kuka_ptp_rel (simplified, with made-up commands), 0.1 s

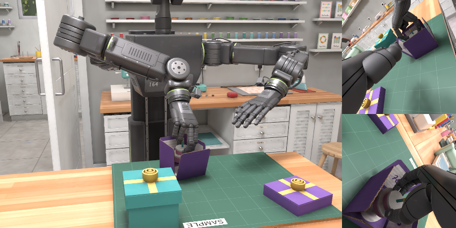R joints 109 31 -117 109 -118 68 -103, 542 -107 977, -4 -18 -98, 99 9 -5, 31, tips 14 16 104, 20 59 105, 6 60 106, -8 35 50, -18 34 45. L joints 89 47 -92 94 112 -44 -30, 554 95 1007, 5 -18 -98, -37 91 -18, 36, tips 47 -76 57, 22 -121 81, 3 -129 86, -15 -122 82, -32 -103 72. Torso joints 724. Base. Camera 1265 -398 1271, -91 32 -25, 34 94 0

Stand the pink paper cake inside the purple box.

R: PTP_REL {A1 -0.74, A2 -0.05, A3 -0.35, A4 -0.13, A5 -0.94, A6 -0.34, A7 0.50}
R: GRIP(16.7)
